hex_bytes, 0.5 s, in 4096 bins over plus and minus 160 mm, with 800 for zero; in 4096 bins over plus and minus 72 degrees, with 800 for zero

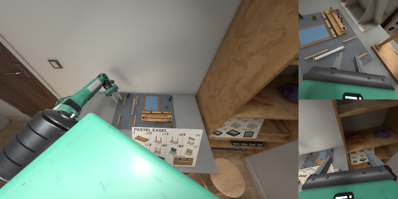R 509 256 58, 12 43 89, 99 -2 -12, 110. L -258 696 581, 55 71 -43, -62 0 -79, 38. Base. Head 32 50. Camera 864, 0 77 64, 100 0 0

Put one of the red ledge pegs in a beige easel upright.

80080080080080080000092C6CB92D7C6802837A878027FF801800800
